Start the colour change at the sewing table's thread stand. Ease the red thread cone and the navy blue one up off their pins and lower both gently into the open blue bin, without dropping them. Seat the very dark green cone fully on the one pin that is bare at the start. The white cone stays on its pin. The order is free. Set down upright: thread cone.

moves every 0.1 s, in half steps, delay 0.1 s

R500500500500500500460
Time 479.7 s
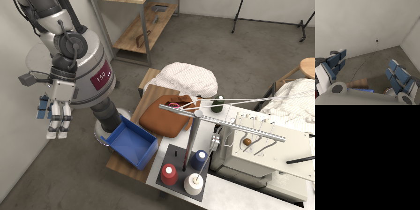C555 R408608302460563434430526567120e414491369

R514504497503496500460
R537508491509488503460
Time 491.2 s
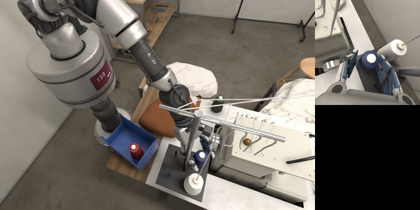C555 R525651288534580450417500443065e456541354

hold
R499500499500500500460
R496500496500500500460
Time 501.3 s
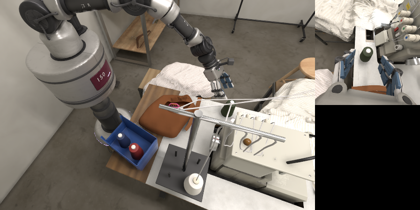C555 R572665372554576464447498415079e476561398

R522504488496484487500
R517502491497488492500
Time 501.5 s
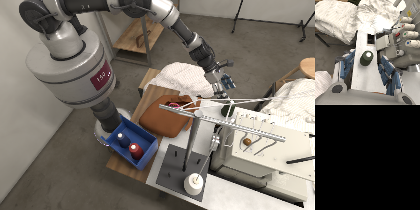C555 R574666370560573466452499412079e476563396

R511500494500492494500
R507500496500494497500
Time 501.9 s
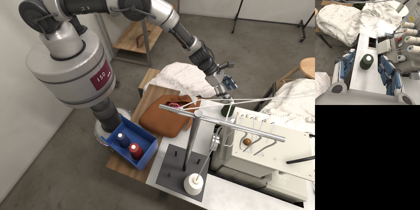C555 R576666369563571469456500410079e476564395

hold
hold
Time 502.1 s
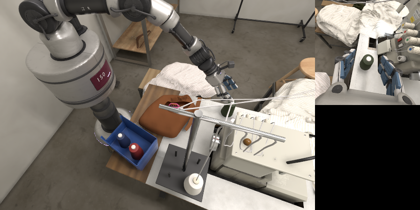C555 R576666369563571469456500410079e476564395

R500522494
R501544490
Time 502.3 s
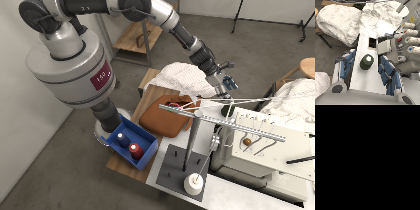C555 R576667369563571469456500410079e476565395

R505566483
R512570481
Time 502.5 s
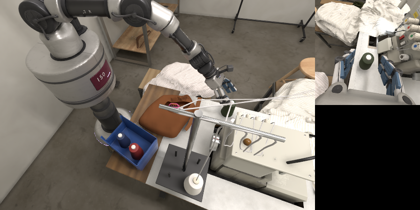C555 R577674368563571469456499410079e476572394

R514560486
R517540488
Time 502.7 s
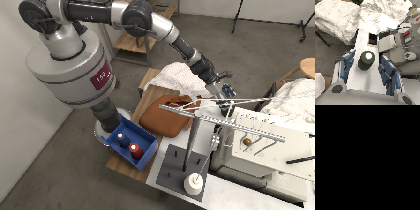C555 R578681366563571469456499410079e475582393

R514522494
R507514496
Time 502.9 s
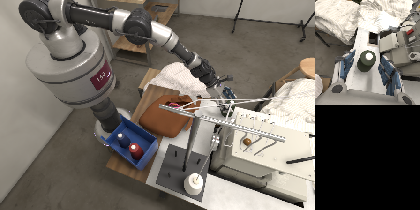C555 R579684365563571469456499410079e474588393

R507506498
R504506499
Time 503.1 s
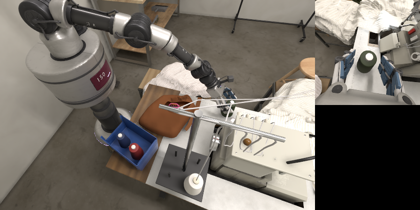C555 R580684365563571469456499410079e474590393

hold
hold
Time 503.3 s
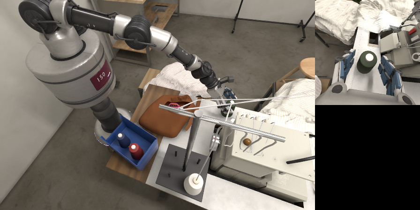C555 R580685365563571469456499410079e473591393

hold
R500500500501500499460
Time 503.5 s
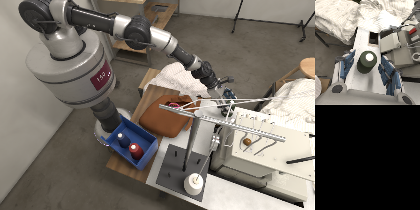C555 R580685365563571469456499410079e473591393

R500500500501500499460
R499500499500500500460
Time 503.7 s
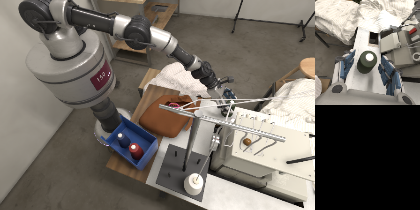C555 R580685365564571469456500410076e473591392

R500500500500500500460
R500500500500500500460
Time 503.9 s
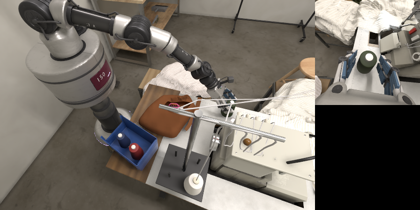C555 R580685365564571469456500410061e473591392

R500502500500500500460
R500502500500500500460
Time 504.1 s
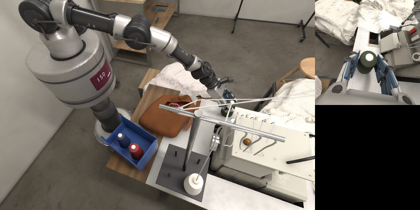C555 R581685365564571469456500410053e473591392

R500502500500500500490
R500502500500500500490
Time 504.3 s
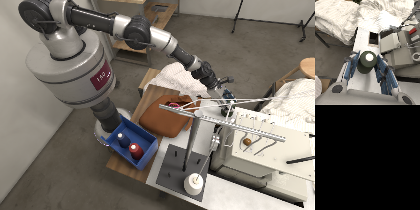C555 R581685365564571469456500410053e473591392

R500502500500500500490
R500498500
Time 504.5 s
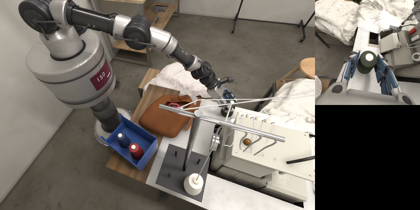C555 R581685365564571469456500410053e473591392

R500484500
R499462499499498501500
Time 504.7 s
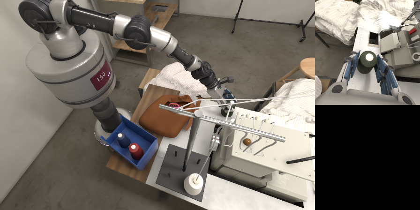C555 R580684365564571469456500410053e474589392

R494432494500496503500
R481414490502494507500
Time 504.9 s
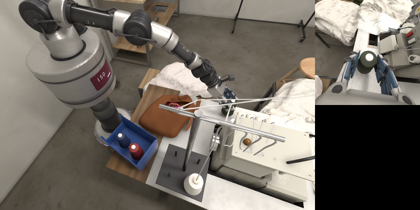C555 R580678364564571470458500409053e475581392

R464410479503494511500
R446416470503496514500
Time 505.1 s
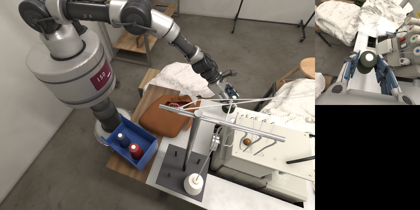C555 R577668363562574472460499408053e476567390

R432428461506496514500
R424434457506496514500
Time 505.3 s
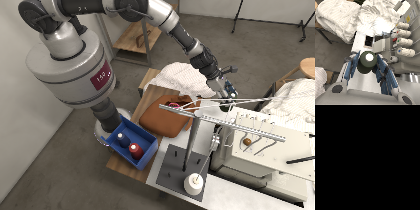C555 R570660359559577474461499408053e474555386

R416444455504496513500
R412452453506496511500
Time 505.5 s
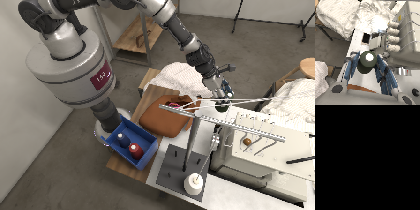C555 R562654354555580477463498407053e471544383

R409460453507496510500
R409462453506496508500
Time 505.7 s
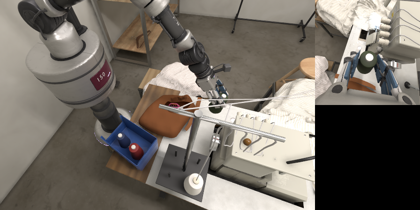C555 R553650349553582479465500406053e466536379

R410466455506496506500
R413470455506496503500
